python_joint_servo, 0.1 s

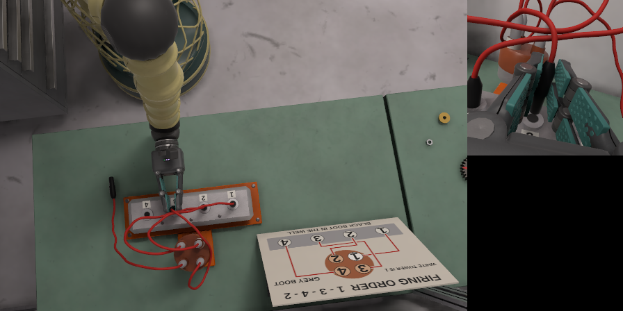R joints 117 23 -18 119 -152 -91 7, 614 -666 138, 56 -83 0, -83 -56 1, 17. Torso joints 708. Camera 779 -643 1175, -8 16 -98, 89 45 0
arm.servo_j([2.037, 0.393, -0.309, 2.085, -2.654, -1.593, 0.119])
arm.gripper.move(0.017)
torso.move(0.708)

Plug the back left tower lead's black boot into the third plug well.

arm.servo_j([1.981, 0.371, -0.311, 2.055, -2.622, -1.646, 0.160])
arm.gripper.move(0.000)
